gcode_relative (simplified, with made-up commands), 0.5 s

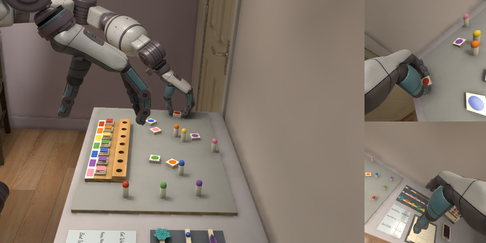R 617 -560 388, 0 0 -100, 100 0 0, 119, tips 21 -14 152, 30 130 154, 6 130 155. L 834 217 34, 0 0 -100, -99 13 0, 28, tips 21 -33 153, 33 -81 154, 10 -81 154. Base. Camera 691 -1271 722, 10 89 -44, 99 -7 8

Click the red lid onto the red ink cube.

T2 G91 G1 X-99.7 Y-46.1 Z26.6 A0.0 B0.2 C3.4 S13.6
T2 M100 (middle) -0.7 0.8 0.9
